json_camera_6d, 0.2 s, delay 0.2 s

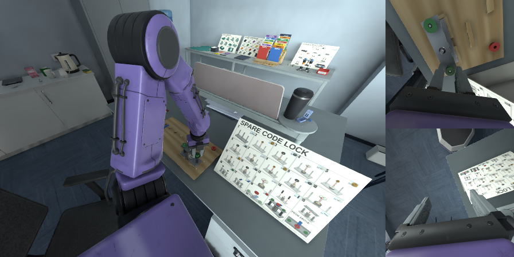R 433 117 118, 0 74 67, -56 -55 62, 94. L 22 126 665, 0 74 67, 97 -16 18, 28. Base. Head 56 42. Camera 627, 0 -74 -67
{"right": {"position": [0.433, 0.117, 0.118], "rotation": [-0.830, 0.374, -0.414, -0.558, -0.554, 0.618], "gripper": 0.094}, "left": {"position": [0.022, 0.126, 0.665], "rotation": [-0.239, -0.648, 0.723, 0.971, -0.160, 0.178], "gripper": 0.028}, "base": [0.000, 0.000, 0.000], "head": [0.978, 0.731]}

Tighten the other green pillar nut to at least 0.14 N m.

{"right": {"position": [0.433, 0.117, 0.118], "rotation": [-0.830, 0.373, -0.415, -0.558, -0.554, 0.617], "gripper": 0.094}, "left": {"position": [0.022, 0.126, 0.665], "rotation": [-0.919, -0.265, 0.292, 0.394, -0.615, 0.683], "gripper": 0.028}, "base": [0.000, 0.000, 0.000], "head": [0.978, 0.731]}
